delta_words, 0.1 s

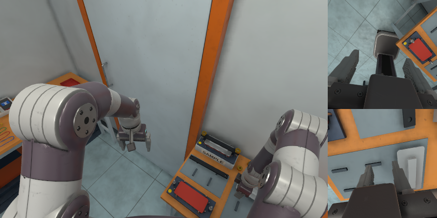R 360 818 283, 0 100 0, 59 0 81, 40. L -115 576 372, 0 100 0, 100 0 -5, 94. Base. Camera 902, 0 69 72, 100 0 0

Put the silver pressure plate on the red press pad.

R right 55 down 5 away 1 tipaway 0 close 1 L right 0 B500500500
